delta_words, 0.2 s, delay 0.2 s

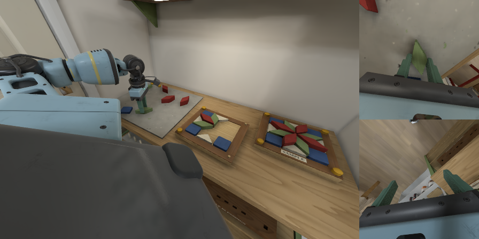R 293 142 -111, 0 100 0, -37 0 93, 110. L -185 348 526, 1 100 1, -10 1 -100, 35. Base. Head 68 39. Camera 1203, 0 63 78, 100 0 0

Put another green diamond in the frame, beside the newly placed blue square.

L right 23 up 42 near 13 ccw 5 close 10 B500500500 E499500
